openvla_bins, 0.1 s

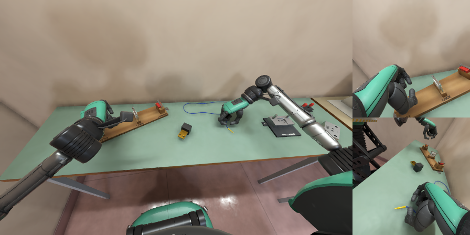R 247 37 566, -2 82 57, -100 1 -4, 7, tips 17 31 106, 18 63 107, 7 44 74, -10 40 66, -22 39 59. L -237 -4 445, -4 21 98, 46 87 -17, 4, tips 18 -33 106, 18 -61 108, 6 -44 74, -10 -40 66, -21 -39 60. Base. Head -11 40. Camera 460, 3 -65 -76

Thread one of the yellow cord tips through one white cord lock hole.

129 133 129 130 129 129 18 128 128 128 128 128 128 128 128 128 128 128 128 128 128 128 128 128 128 128 128 128 12 128 128 128 128 128 128 128 128 128 128 128 128 128 128 128 128 128 128 128 128
